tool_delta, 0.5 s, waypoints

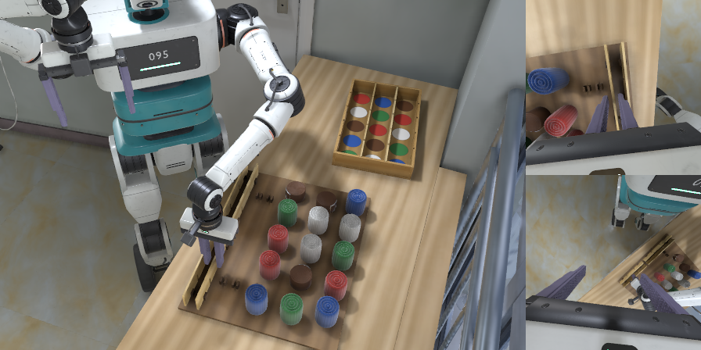R -346 687 821, 0 100 0, 96 0 29, 128. L -126 1093 725, 0 100 0, -96 0 30, 22. Base. Camera 1935, 0 73 68, 100 0 0

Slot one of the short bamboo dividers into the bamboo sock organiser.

R500500500 L500500520500500500500 B500500500
